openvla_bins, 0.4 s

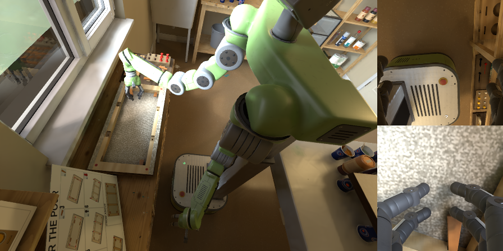R -340 -186 1087, -6 71 70, -93 21 -30, 25, tips 18 -20 147, 18 21 147, -18 20 147, -18 -21 146. L -20 537 931, -14 56 82, -98 -21 -2, 126, tips 18 74 147, 18 -74 147, -18 -74 147, -18 74 147. Base. Camera 1636, 14 -56 -82

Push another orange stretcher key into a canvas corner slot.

120 121 128 128 128 128 51 128 128 128 128 128 128 128 128 127 128 128 128 128 128 128 128 128 128 255 128 128 128 128 128 128 128 128 128 128 128 128 128 128 128
